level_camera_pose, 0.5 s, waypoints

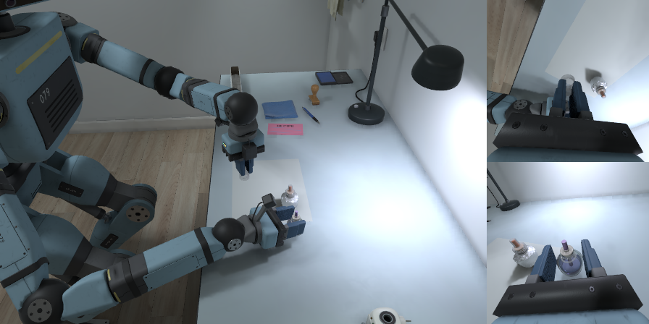R 98 680 644, 91 16 38, 38 -1 -92, 44. L -22 601 761, 0 100 0, 91 0 41, 11. Camera 739, -2 61 79, 100 4 0
R524670411591516538538499408044 L494650440500600500591500541011

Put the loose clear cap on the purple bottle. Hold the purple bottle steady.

R504670432582515556556500417037 L496650442500600500591500541008
